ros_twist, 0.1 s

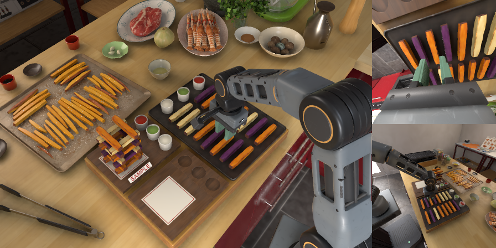R 413 -220 120, 0 1 -100, 95 -33 0, 26. Camera 196 384 930, 31 -54 -78, -87 -49 -1

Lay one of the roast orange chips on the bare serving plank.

twist: {linear: {x: -0.002, y: 0.020, z: -0.043}, angular: {x: -0.01, y: 0.01, z: 0.15}}
gripper: {position: 0.026}
